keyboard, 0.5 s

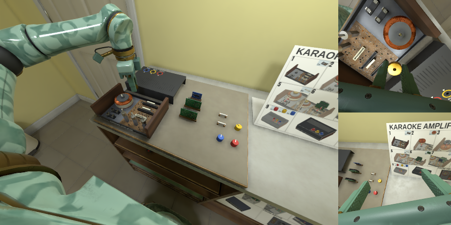R 400 82 144, 4 71 70, 100 1 -7, 110. L -147 298 401, 1 100 0, -10 0 99, 27. Base. Head 24 49. Camera 1262, 0 76 65, 100 0 0

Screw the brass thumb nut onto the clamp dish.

L> a53 f11 s7 x10
